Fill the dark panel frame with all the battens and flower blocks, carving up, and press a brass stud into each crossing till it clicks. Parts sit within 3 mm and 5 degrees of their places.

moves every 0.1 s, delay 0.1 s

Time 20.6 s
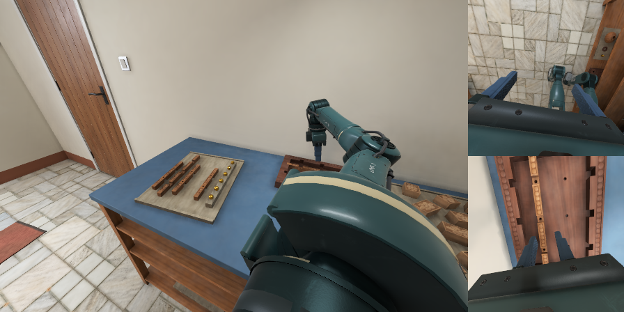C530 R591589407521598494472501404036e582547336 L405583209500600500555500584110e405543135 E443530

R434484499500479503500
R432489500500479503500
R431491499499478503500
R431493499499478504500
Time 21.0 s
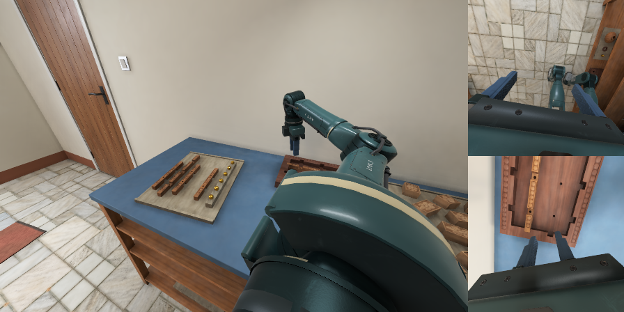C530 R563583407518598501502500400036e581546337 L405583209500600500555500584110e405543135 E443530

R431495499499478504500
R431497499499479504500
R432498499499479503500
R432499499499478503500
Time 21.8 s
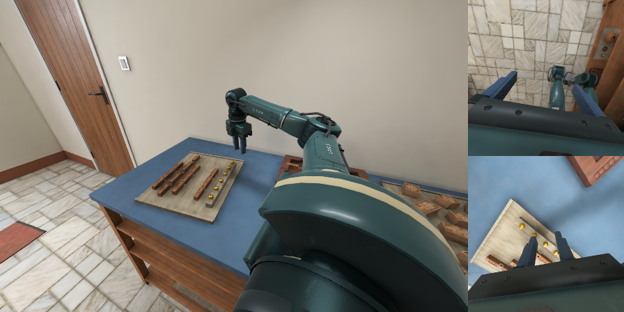C530 R504581406507600505562499421036e557541353 L405583209500600500555500584110e405543135 E443530

R433506498498479503500e451493512
R434511498497479503500e448497509
R434513499498479503500e444499506
R436517498498479502500e441501501
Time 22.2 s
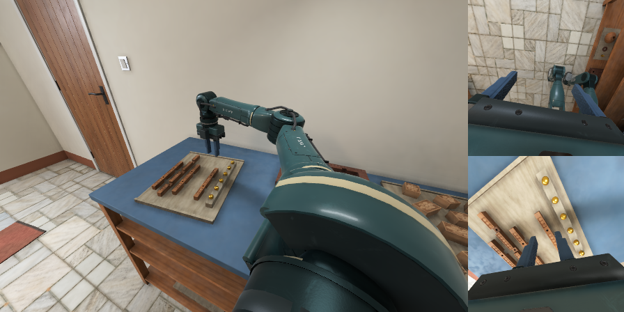C530 R475585406502600502583499445036e536538358 L405583209500600500555500584110e405543135 E443530

R441521498498481502500
R453525499499485501500
R467526500499490501500
R483522500500495501500
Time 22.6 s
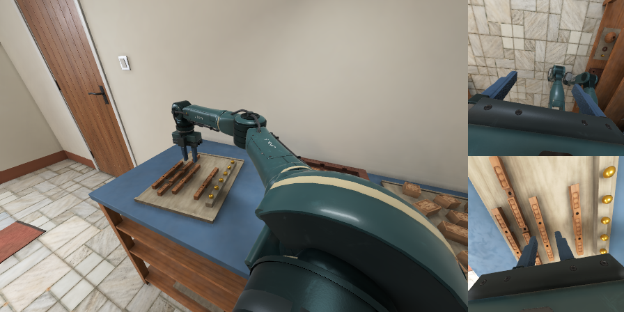C530 R452593405501600500595499468036e512539357 L405583209500600500555500584110e405543136 E443530

R494515500500498501500
R499508501
R500503501
hold
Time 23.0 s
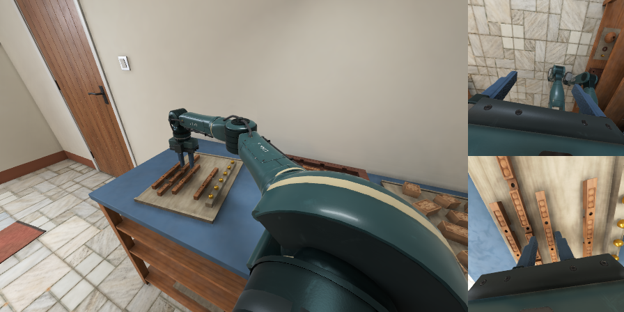C530 R449599405500600500596500471036e506542356 L405583209500600500555500584110e405543136 E443530

hold
B501500500
B506502499
B513504497
B514504497
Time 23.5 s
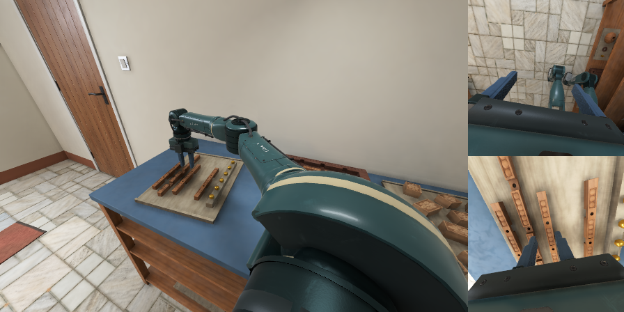C530 R449599405500600500596500471036e507542356 L405583209500600500555500584110e405543135 E443530

B509502498
B509502499
B513503498
B513504498
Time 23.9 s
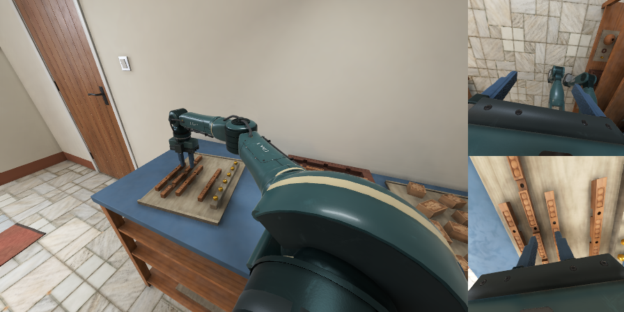C530 R449599405499600500596500471036e506542356 L405582209499600500555500584110e405543135 E443530

R499501500 B508503498
B509503498
B513503497
B512503498
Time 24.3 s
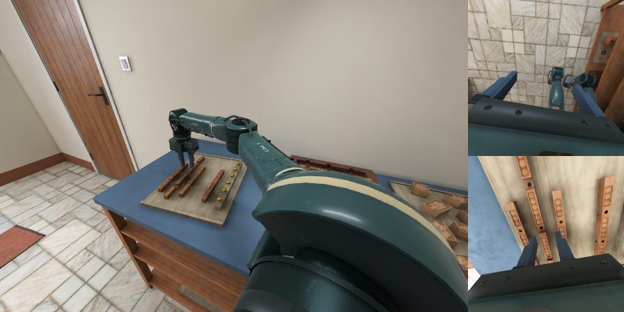C530 R449599405499600500596500471036e507543356 L405582209499600500555500584110e405543135 E443530

hold
hold
hold
hold
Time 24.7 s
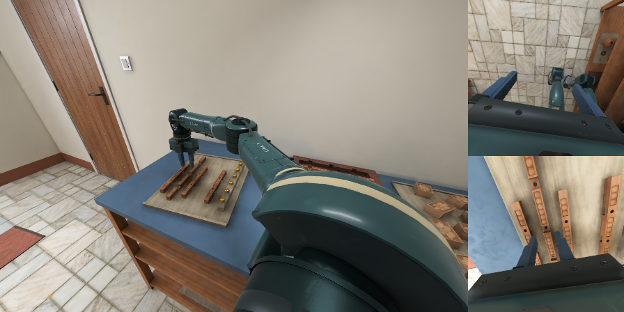C530 R449599405500600500596500471036e506542356 L405583209500600500555500584110e404543136 E443530

hold
hold
hold
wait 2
R500508501500500500493
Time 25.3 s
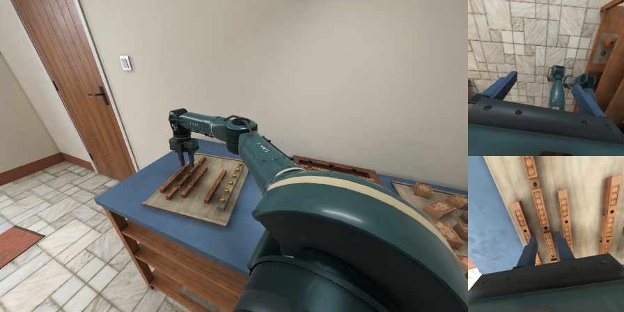C530 R450599405500600500596500471036e507542356 L405583209500600500555500584110e405543136 E443530

R501517501
R501525501
R501528501
R500524500
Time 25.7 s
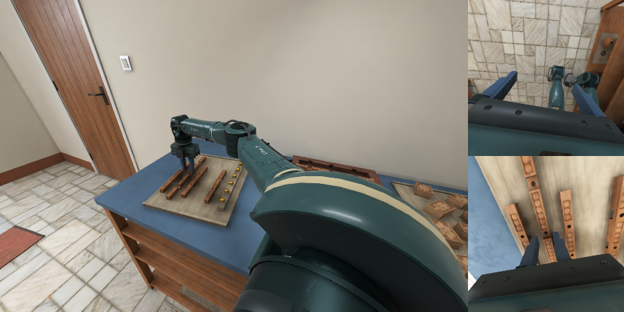C530 R450607406500600500596500471029e506545356 L405583209500600500555500584110e405543135 E443530

R500516500
R500507500
hold
hold
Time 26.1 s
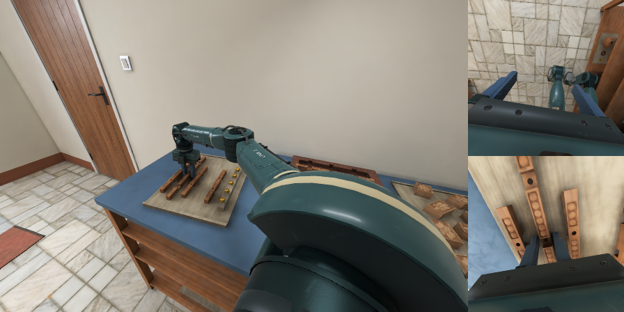C530 R450613406500600500596500471029e505549355 L405583209500600500555500584110e405543136 E443530

R500500500500500500480
hold
hold
hold
hold
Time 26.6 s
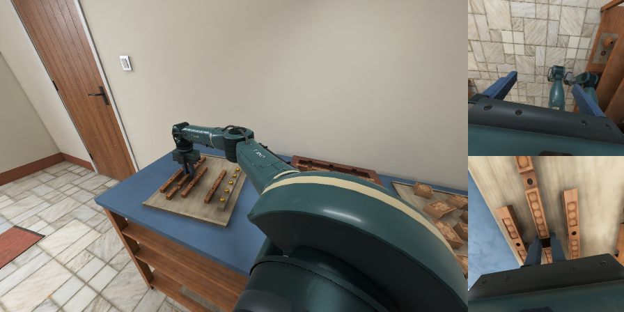C530 R450613406500600500596500471018e505549355 L405583209500600500555500584110e405543136 E443530

hold
R500491500
R500482500
R500473500
R502471500
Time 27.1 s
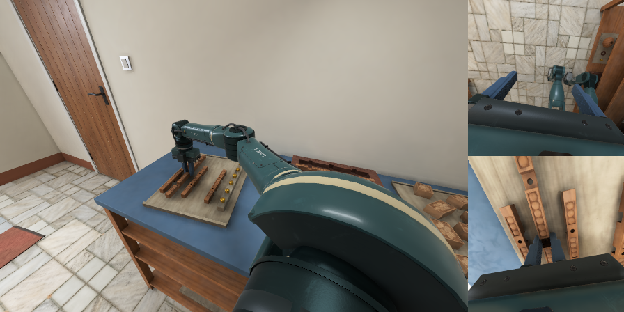C530 R450609406500600500596500471018e506547355 L405583209500600500555500584110e405543135 E443530

R512478499500497500500
R526488497500493500500
R544494495499489500500
R556495493499485500500
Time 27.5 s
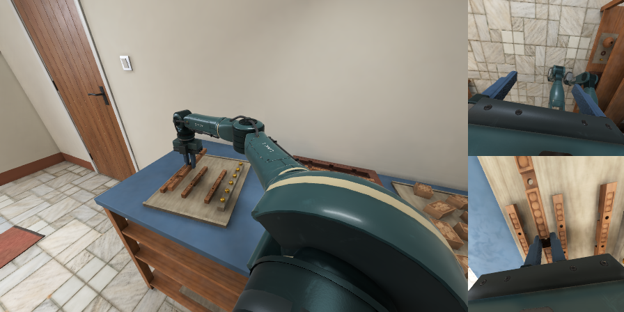C530 R455600405500600500597500475018e514543357 L405583209500600500555500584110e405543136 E443530

R563496492499483500500
R564496492499483500500
R565497492499483500500
R566498492499482500500
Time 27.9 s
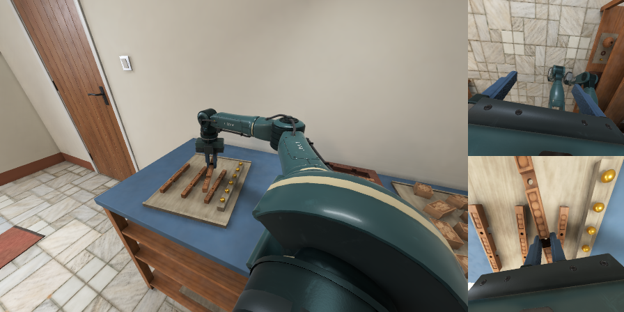C530 R480598402500600500600500498018e541542357 L405583209500600500555500584110e405543135 E443530

R566499493499482500500
R564499493499483500500
R564499493499483500500
R565499492499483499500
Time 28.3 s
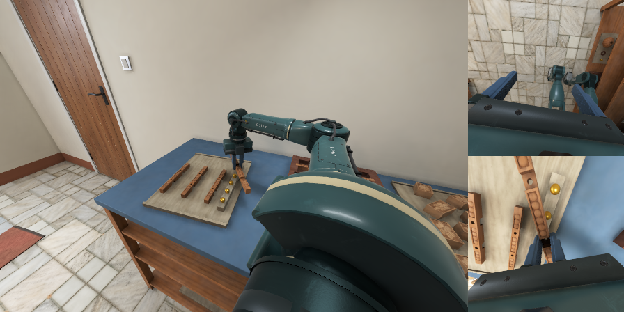C530 R508598399500600499597501524018e565543349 L405583209500600500555500584110e405543135 E443530

R565499492499483499500e538505471 Le499500500
R565499493499483499500e534506470
R564500493499483500500e530504471
R565500492499482500500e528502469
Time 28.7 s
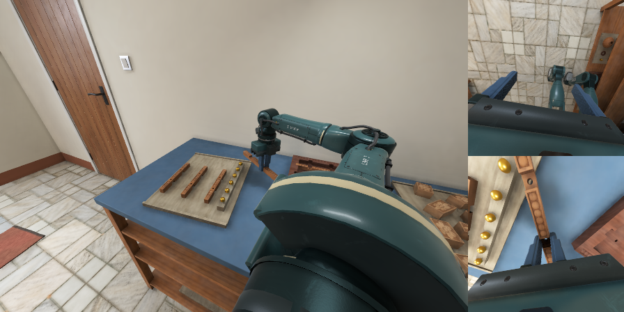C530 R536597395501600498588500548018e582544336 L405582209500600500555500584110e405542135 E443530

R565501492499482499500e524503470
R564500493500483499500e520501473
R564500493500483500500e517500475
R565500493500483500500e514499478
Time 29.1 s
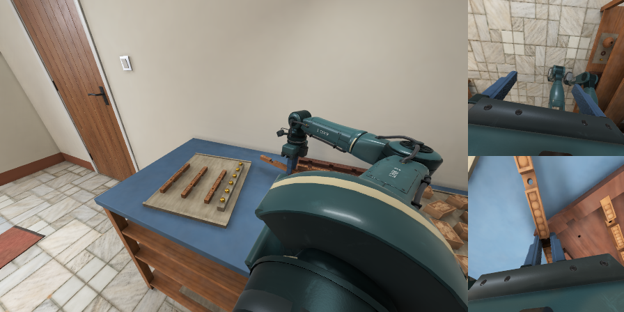C530 R564598392502600497572500569018e592546323 L405583209500600500555500584110e405542135 E443530

R564501493499483499500e511498480
R562502494500483499500e508500485
R554502495500485499500
R544502495500487499500
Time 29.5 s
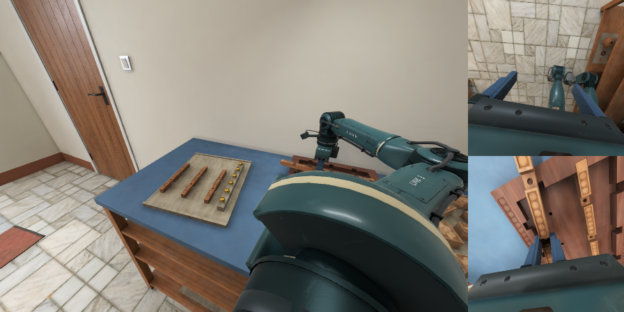C530 R592598389503600497553501585018e597545315 L405582209500600500555500584110e405542135 E443530

R530503496500491499500
R518505498500495500500
R509506500
R502506500
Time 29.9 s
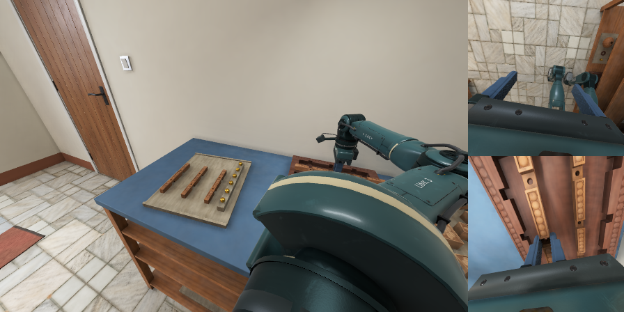C530 R606600387504600498541500591018e598545312 L405583209500600500555500584110e405542135 E443530

R499505500
R499505500
R500503500
hold
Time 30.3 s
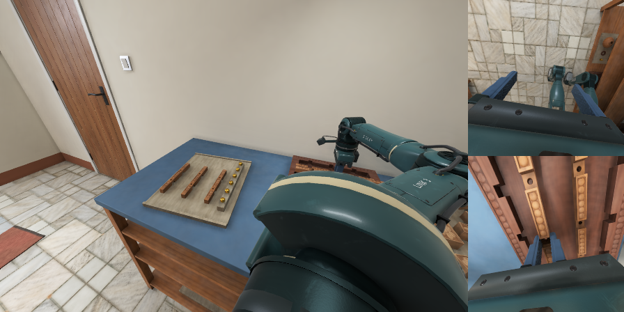C530 R607602387504600498540500591018e598545312 L405583209500600500555500584110e405542135 E443530

hold
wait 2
R500503501
R499507501
R498509501
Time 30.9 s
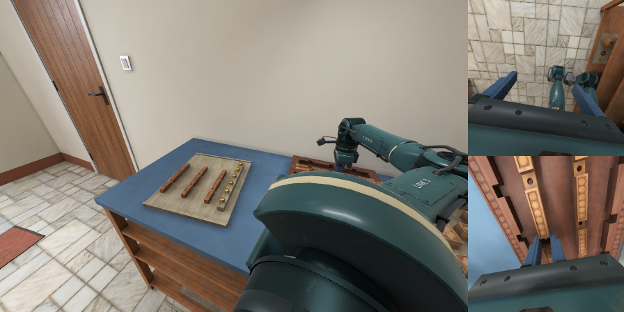C530 R607603387504600498541500591018e598546313 L405583209500600500555500584110e405542135 E443530

R498509501
R498509501e499507502
R499509501
R499509501501500501500
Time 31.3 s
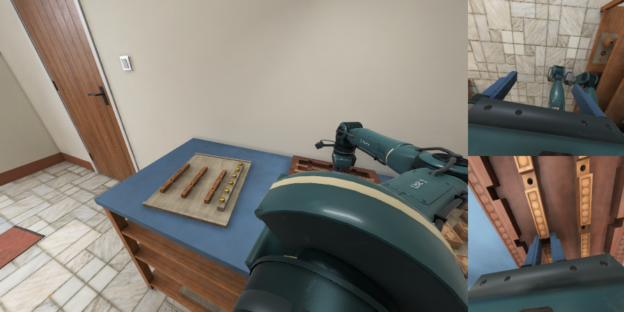C530 R606607387504600498541500591018e598548313 L405583209500600500555500584110e405542135 E443530

R499510500501500503500
R499508500501500503500
R500506500501500502500
hold
